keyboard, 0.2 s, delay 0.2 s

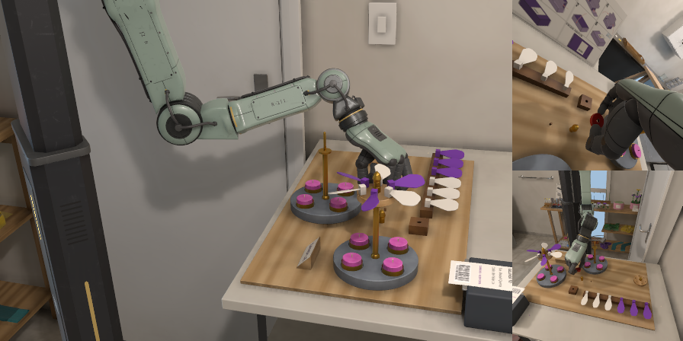R 239 680 1304, -5 99 -9, 80 -1 -59, 13, tips 23 33 129, 23 77 130, 8 52 79, -14 49 70. Base. Camera 1622, -3 42 91, 100 6 0

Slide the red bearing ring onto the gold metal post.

> a17 r36 w23 q1 x13
